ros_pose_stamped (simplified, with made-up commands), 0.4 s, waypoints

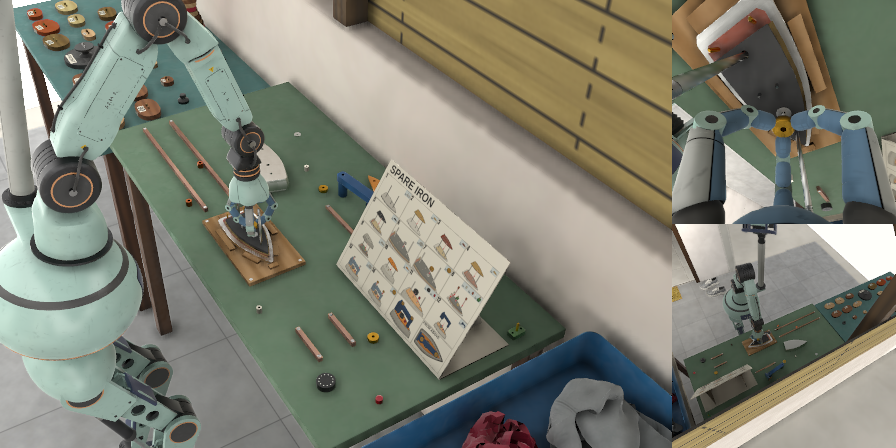R 347 -41 56, 0 -4 -100, 53 -85 4, 20, tips 0 -19 132, 15 8 132, -16 8 132. Base. Camera -221 -1389 1246, 39 67 -63, 86 -51 0
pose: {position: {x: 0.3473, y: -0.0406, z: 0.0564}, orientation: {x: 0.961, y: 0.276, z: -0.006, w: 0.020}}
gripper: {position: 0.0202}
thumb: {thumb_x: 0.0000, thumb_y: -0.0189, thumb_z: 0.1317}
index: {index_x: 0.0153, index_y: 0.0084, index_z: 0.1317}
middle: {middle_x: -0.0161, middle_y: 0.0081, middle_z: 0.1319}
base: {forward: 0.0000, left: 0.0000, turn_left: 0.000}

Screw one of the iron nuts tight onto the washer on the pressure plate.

pose: {position: {x: 0.3477, y: -0.0402, z: 0.0533}, orientation: {x: 0.961, y: 0.275, z: -0.005, w: 0.021}}
gripper: {position: 0.0058}
thumb: {thumb_x: 0.0000, thumb_y: -0.0152, thumb_z: 0.1301}
index: {index_x: 0.0100, index_y: 0.0058, index_z: 0.1284}
middle: {middle_x: -0.0100, middle_y: 0.0056, middle_z: 0.1285}
base: {forward: -0.0001, left: -0.0001, turn_left: 0.000}
